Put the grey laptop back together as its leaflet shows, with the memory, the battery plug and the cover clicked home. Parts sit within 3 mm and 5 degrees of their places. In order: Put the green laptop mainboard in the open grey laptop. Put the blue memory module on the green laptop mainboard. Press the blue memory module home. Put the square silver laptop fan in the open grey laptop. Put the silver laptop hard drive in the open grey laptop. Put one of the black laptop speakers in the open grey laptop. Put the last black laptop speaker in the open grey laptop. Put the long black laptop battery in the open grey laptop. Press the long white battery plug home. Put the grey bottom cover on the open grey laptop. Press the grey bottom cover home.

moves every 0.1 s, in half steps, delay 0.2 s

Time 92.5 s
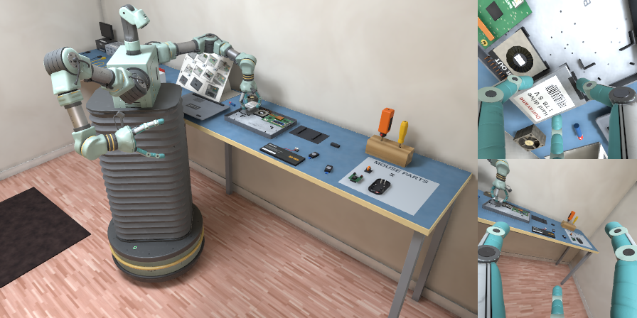C533 R428675567587508550549504413142t500418647i571541647m429541647e360607564 L516732752503600499431502428072t500539646i540476646m460476646e462658796

L499520501497500497500
L499512501
L499506501t500495499i480505496m520505496
Lt500498499i493502499m507502499
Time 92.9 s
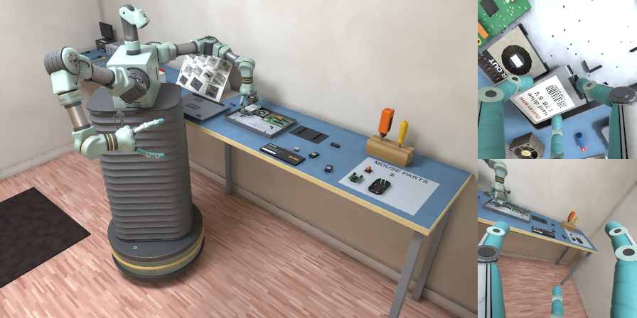C533 R428675567587508550549504413142t500418647i571541647m429541647e360607564 L517736752505600497432501427072t500539646i540476646m460476646e461662798

L497500503t500501500i501500500m499500500
Lt500502500i502499500m498499500
Lt500503500i502498500m497498500
Lt500503500i501498500
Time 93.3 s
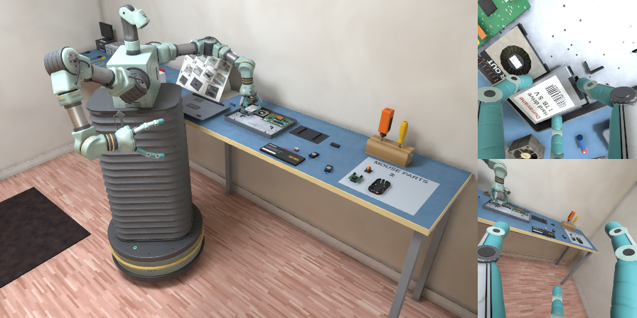C533 R428675567587508550549504413142t500418647i571541647m429541647e360607564 L517737752506600497432502427075t500540646i542475646m459475646e460662798

Lm497498500
Lm496498500
hold
L499496501504500504500m495497500
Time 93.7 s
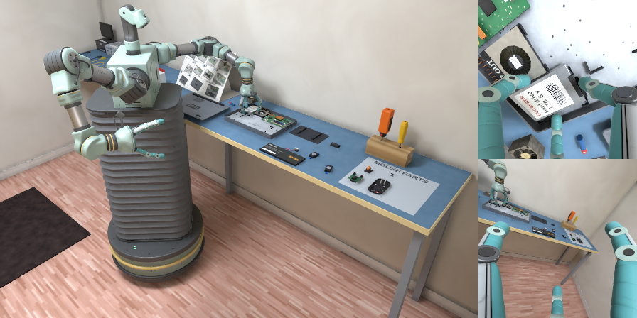C533 R428675567587508550549504413142t500418647i571541647m429541647e360607564 L517737752506600497432502427079t500543646i544473646m459475646e461662798

L500494500508500509500i499501500
L500490500515500516500m494497500
L500486500520500522500i498501500m495498500
L499486501520500522500
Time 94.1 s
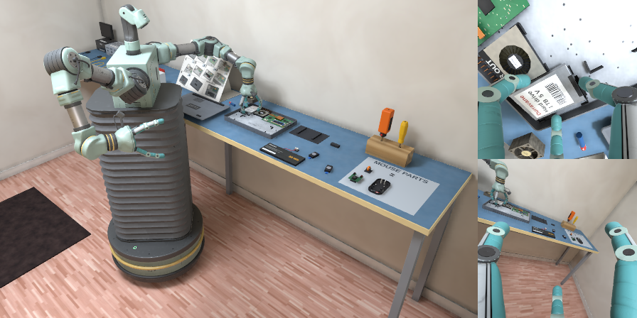C533 R428675567587508550549504413142t500418647i571541647m429541647e360607564 L517737752502600500432502427081t500543646i544474646m457473646e462662796

L496488504516500518500m501501500
L491492508509500510500m505503500
L487494512
L488496511
